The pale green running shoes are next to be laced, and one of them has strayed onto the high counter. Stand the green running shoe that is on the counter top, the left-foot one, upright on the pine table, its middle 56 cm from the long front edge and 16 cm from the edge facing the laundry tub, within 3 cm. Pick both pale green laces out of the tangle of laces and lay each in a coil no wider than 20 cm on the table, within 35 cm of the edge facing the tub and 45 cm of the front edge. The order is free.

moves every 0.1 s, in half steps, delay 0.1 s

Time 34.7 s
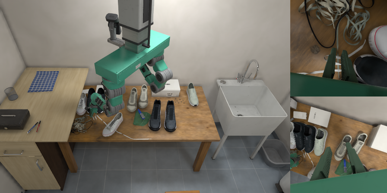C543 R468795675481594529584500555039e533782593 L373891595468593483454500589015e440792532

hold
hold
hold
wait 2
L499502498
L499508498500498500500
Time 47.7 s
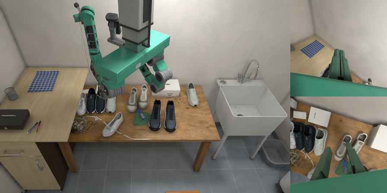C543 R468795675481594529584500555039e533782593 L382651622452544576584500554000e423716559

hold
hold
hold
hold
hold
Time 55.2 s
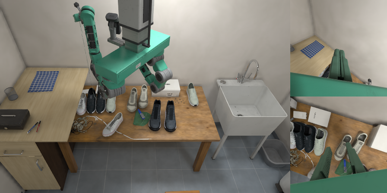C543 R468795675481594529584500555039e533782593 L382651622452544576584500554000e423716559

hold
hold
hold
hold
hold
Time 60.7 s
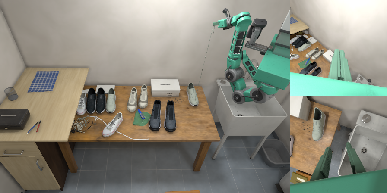C543 R710795670481594529583500556039e776782590 L624651616451544575583500555000e666716553

hold
hold
hold
hold
hold
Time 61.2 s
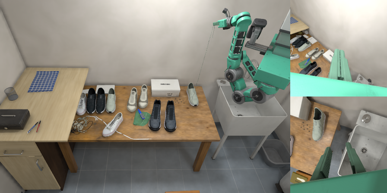C543 R710795670481594529583500556039e776782590 L624651616451544575584500555000e666716553

hold
hold
hold
hold
hold
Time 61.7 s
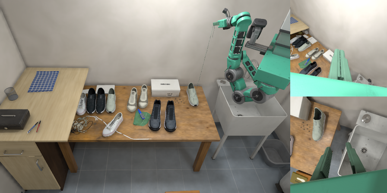C543 R710795670481594529583500556039e776782590 L624651616451544575584500555000e666716553

hold
hold
hold
hold
hold
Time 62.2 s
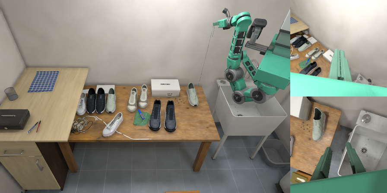C543 R710795670481594529583500556039e776782590 L624651616451544575584500555000e666716553

hold
hold
hold
hold
hold
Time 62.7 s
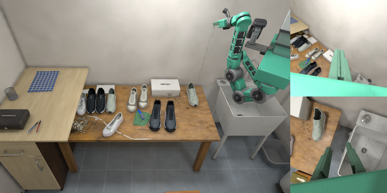C543 R710795670481594529583500556039e776782590 L624651616451544575584500555000e666716553

hold
hold
hold
hold
hold
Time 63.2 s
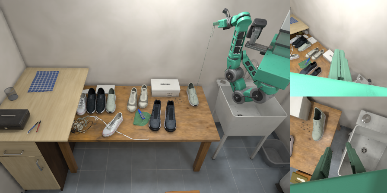C543 R710795670481594529583500556039e776782590 L624651616451544575584500555000e666716553

hold
hold
hold
L502520501498502499500
L504544501493504496500
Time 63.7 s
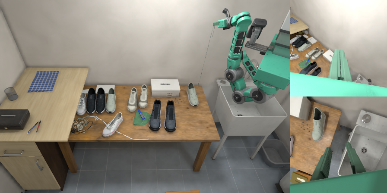C543 R710795670481594529583500556039e776782590 L624651616451544575584500555000e666716553

L507576502486506493500
L507594504483506490500
L510606506481506488500
L509608504481508488500
L511606503481508490500
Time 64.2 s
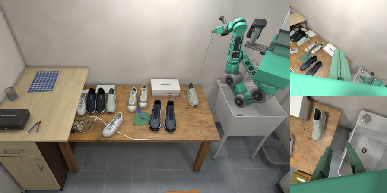C543 R710795670481594528583500556039e776782590 L626669617457555572586500551000e667726550

L509606504481508490500
L511606503481508488500
L508606508481508488500
L504600532483504490500
L500592560484502492500
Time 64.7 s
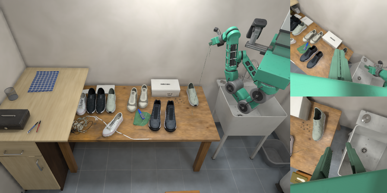C543 R710795670481594528583500556039e776782590 L628696618467569565589500545000e671739545

L513588571484500494500
L535584566486500493500
L557584548488500493500
L571584528490500494500
L576584500491500496500
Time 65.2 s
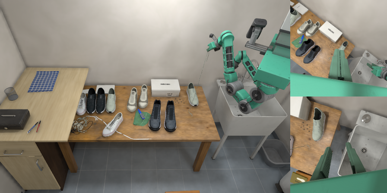C543 R710795670481594529583500556039e776782590 L634718632472578556589500545000e676746550

L572584474491500496500
L556584449490500494500
L539586433490500494500
L511584425490500494500
L486586425490502494500
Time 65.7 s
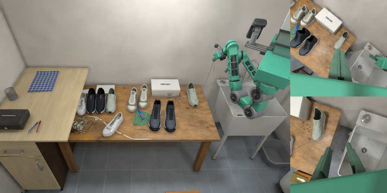C543 R710795670481594528583500556039e776782590 L650739625475583550589500545000e686760539

L459584434490500494500
L441584451488500495500
L426584477488500495500
L422586502491500496500
L431586529491500496500
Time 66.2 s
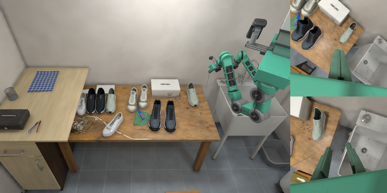C543 R710795670481594528583500556039e776782590 L640759612479588543590500544000e686771527

L446584550491500498500
L467582568489500498500
L491582574489498498500
L522582573489498498500
L546584563492498500500
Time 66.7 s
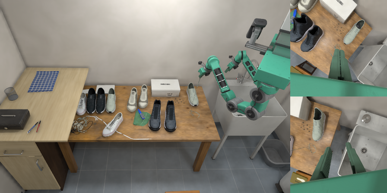C543 R710795670481594529583500556039e776782590 L629781624482592534589501545000e681774534

L566584542494500499500
L575584519496500501500
L576582490496500501500
L570582466499500502500
L550582444499500502500
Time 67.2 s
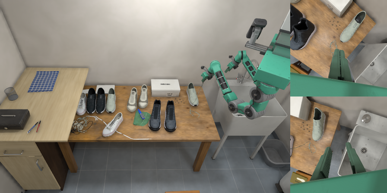C543 R710795670481594529583500556039e776782590 L643801632482594529589504545000e687780533

L528584429
L500582424499500502500
L476582428
L451582442499498502500
L433584461
